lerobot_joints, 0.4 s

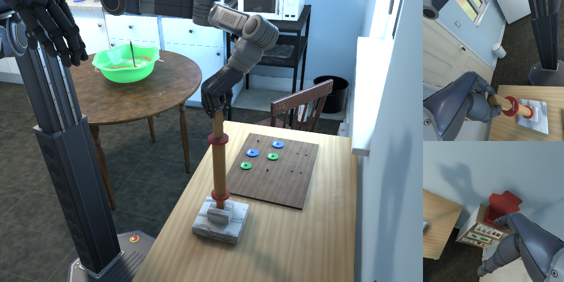R joints 54 99 -32 81 71 -115 18, 487 -342 718, 0 0 -100, 100 0 0, 96, tips 15 -12 123, 21 106 124, 4 106 125, -13 107 122, -28 104 102. L joints 10 85 -80 39 116 -98 -98, 548 42 419, 1 -1 -100, 64 77 0, 10, tips 16 -28 124, 15 -62 125, 6 -45 62, -10 -43 56, -22 -42 51. Torso joints 840. Base. Camera 1034 -708 933, -46 69 -56, 84 54 -4
{"right_j1.pos": 53.8, "right_j2.pos": 99.2, "right_j3.pos": -31.6, "right_j4.pos": 80.7, "right_j5.pos": 71.0, "right_j6.pos": -115.0, "right_j7.pos": 18.4, "right_grip.pos": 100, "right_thumb_x.pos": 14.9, "right_thumb_y.pos": -12.0, "right_thumb_z.pos": 123.1, "right_index_x.pos": 21.1, "right_index_y.pos": 105.6, "right_index_z.pos": 124.2, "right_middle_x.pos": 3.9, "right_middle_y.pos": 106.3, "right_middle_z.pos": 125.3, "right_ring_x.pos": -12.5, "right_ring_y.pos": 106.7, "right_ring_z.pos": 121.6, "right_little_x.pos": -28.2, "right_little_y.pos": 104.4, "right_little_z.pos": 102.2, "left_j1.pos": 10.2, "left_j2.pos": 85.3, "left_j3.pos": -80.4, "left_j4.pos": 39.0, "left_j5.pos": 116.4, "left_j6.pos": -98.1, "left_j7.pos": -98.1, "left_grip.pos": 11, "left_thumb_x.pos": 15.5, "left_thumb_y.pos": -28.2, "left_thumb_z.pos": 124.2, "left_index_x.pos": 15.3, "left_index_y.pos": -62.0, "left_index_z.pos": 125.1, "left_middle_x.pos": 6.1, "left_middle_y.pos": -45.2, "left_middle_z.pos": 62.1, "left_ring_x.pos": -9.9, "left_ring_y.pos": -43.1, "left_ring_z.pos": 55.6, "left_little_x.pos": -21.9, "left_little_y.pos": -42.0, "left_little_z.pos": 50.6, "t1.pos": 839.5, "forward.pos": 0.0, "left.pos": 0.0, "turn_left.pos": 0.0}

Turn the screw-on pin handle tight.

{"right_j1.pos": 53.8, "right_j2.pos": 99.2, "right_j3.pos": -31.6, "right_j4.pos": 80.7, "right_j5.pos": 71.0, "right_j6.pos": -114.9, "right_j7.pos": 18.4, "right_grip.pos": 100, "right_thumb_x.pos": 14.9, "right_thumb_y.pos": -12.0, "right_thumb_z.pos": 123.1, "right_index_x.pos": 21.1, "right_index_y.pos": 105.6, "right_index_z.pos": 124.3, "right_middle_x.pos": 3.9, "right_middle_y.pos": 106.3, "right_middle_z.pos": 125.3, "right_ring_x.pos": -12.6, "right_ring_y.pos": 106.7, "right_ring_z.pos": 121.6, "right_little_x.pos": -28.2, "right_little_y.pos": 104.3, "right_little_z.pos": 102.2, "left_j1.pos": 10.1, "left_j2.pos": 85.4, "left_j3.pos": -80.5, "left_j4.pos": 38.8, "left_j5.pos": 116.3, "left_j6.pos": -98.2, "left_j7.pos": -98.2, "left_grip.pos": 0, "left_thumb_x.pos": 15.9, "left_thumb_y.pos": -40.4, "left_thumb_z.pos": 120.7, "left_index_x.pos": 17.3, "left_index_y.pos": -49.5, "left_index_z.pos": 121.0, "left_middle_x.pos": 6.0, "left_middle_y.pos": -45.2, "left_middle_z.pos": 62.1, "left_ring_x.pos": -10.3, "left_ring_y.pos": -42.6, "left_ring_z.pos": 55.7, "left_little_x.pos": -21.5, "left_little_y.pos": -42.0, "left_little_z.pos": 50.5, "t1.pos": 839.6, "forward.pos": -0.2, "left.pos": 0.1, "turn_left.pos": 0.0}
